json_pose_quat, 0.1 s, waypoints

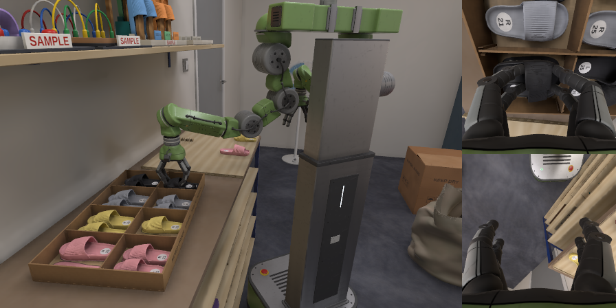R 355 -155 163, 0 0 -100, 0 100 0, 126, tips 18 -74 147, 18 74 147, -18 74 147, -18 -74 147. L 101 586 67, 0 0 -100, 48 88 0, 41, tips 18 28 146, 18 -29 146, -18 -31 146, -18 28 146. Base. Camera -937 809 575, 85 -38 -36, -40 -92 1
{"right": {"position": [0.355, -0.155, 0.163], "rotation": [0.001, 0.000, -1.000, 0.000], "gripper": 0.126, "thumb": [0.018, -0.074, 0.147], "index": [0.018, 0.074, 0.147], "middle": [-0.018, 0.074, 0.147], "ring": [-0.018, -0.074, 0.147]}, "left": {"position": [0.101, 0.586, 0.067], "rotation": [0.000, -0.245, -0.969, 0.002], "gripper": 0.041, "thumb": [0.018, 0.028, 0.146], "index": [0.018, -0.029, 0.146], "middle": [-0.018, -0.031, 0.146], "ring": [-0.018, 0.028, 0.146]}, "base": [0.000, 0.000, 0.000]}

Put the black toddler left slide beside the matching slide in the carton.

{"right": {"position": [0.356, -0.156, 0.163]}, "left": {"position": [0.102, 0.585, 0.041], "rotation": [-0.003, -0.254, -0.967, -0.002], "gripper": 0.027, "thumb": [0.018, 0.026, 0.145], "index": [0.018, -0.026, 0.145], "middle": [-0.018, -0.027, 0.146], "ring": [-0.018, 0.025, 0.145]}}
